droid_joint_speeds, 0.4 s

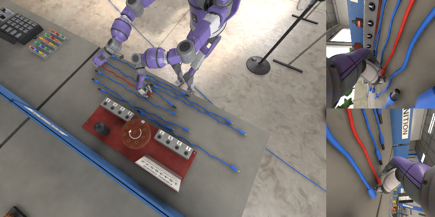R joints 97 14 -90 43 22 -53 26, 749 -210 15, 22 -67 -71, 95 30 1, 12, tips 15 27 124, 15 66 125, 6 44 74, -10 40 66. L joints 99 17 -98 66 31 -98 58, 607 217 15, -23 67 -70, -95 -32 0, 12, tips 15 -27 125, 15 -66 125, 6 -43 74, -10 -40 66. Torso joints 437. Base. Camera 805 649 871, -23 -31 -92, -79 61 -1

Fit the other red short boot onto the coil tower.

[0.00, -0.01, 0.00, -0.01, 0.00, 0.01, 0.00, 0.99, 0.000, 0.020, 0.002, 0.001, -0.023, 0.000, 0.000, 0.000, 0.000, 0.000, 0.000, 0.000, 0.00, 0.00, 0.00, -0.01, 0.00, 0.00, 0.00, 1.00, 0.000, -0.019, 0.002, 0.003, 0.020, 0.002, 0.000, 0.000, 0.000, 0.000, 0.000, 0.000, 0.000, 0.000, 0.000, 0.000]
